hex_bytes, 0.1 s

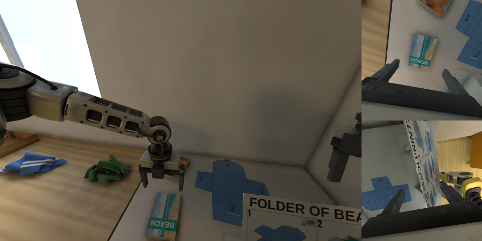R 348 228 166, -3 98 -21, -15 -21 -97, 89. L -59 371 299, 0 100 0, 99 0 -11, 110. Base. Camera 532, 0 41 91, 100 0 0

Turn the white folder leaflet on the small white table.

8078018937527FC80530D800800800800800800000800800800
